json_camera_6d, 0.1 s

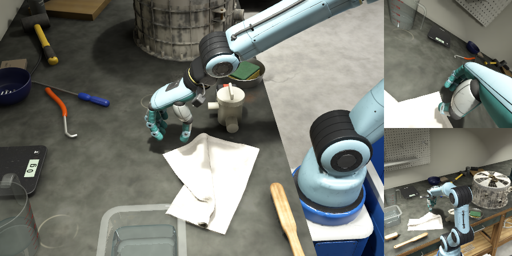R -51 16 1070, 6 77 64, -96 -13 25, 43, tips 18 25 148, 25 86 149, 5 86 149, -14 87 145, -33 88 130. Camera 781, -1 -76 -65
{"arm": {"position": [-0.051, 0.016, 1.070], "rotation": [-0.276, 0.629, -0.727, -0.959, -0.131, 0.251], "gripper": 0.043, "thumb": [0.018, 0.025, 0.148], "index": [0.025, 0.086, 0.149], "middle": [0.005, 0.086, 0.149], "ring": [-0.014, 0.087, 0.145], "little": [-0.033, 0.088, 0.130]}}

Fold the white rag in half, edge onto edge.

{"arm": {"position": [-0.053, 0.041, 1.087], "rotation": [-0.276, 0.629, -0.727, -0.959, -0.130, 0.251], "gripper": 0.043, "thumb": [0.018, 0.025, 0.148], "index": [0.025, 0.086, 0.149], "middle": [0.005, 0.086, 0.149], "ring": [-0.014, 0.087, 0.145], "little": [-0.033, 0.088, 0.130]}}
